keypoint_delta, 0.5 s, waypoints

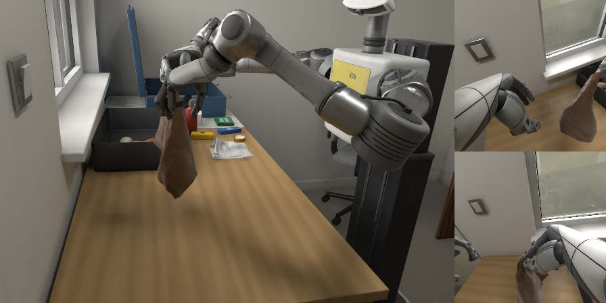R -138 212 1033, 2 72 -69, -100 0 -4, 0, tips 18 46 134, 28 55 136, 7 51 134, -11 47 60. L -96 231 845, -9 93 35, 97 1 23, 41, tips 14 -22 135, 26 -80 136, 7 -80 136, -11 -44 71. Base. Camera 551, 2 36 93, 100 -5 0

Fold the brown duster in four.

R493466495510524532502524528t503528487i493484493m499488492r500499500 L526530461492480542484480534t500501500i500499500m500499500r500500500 B500500500
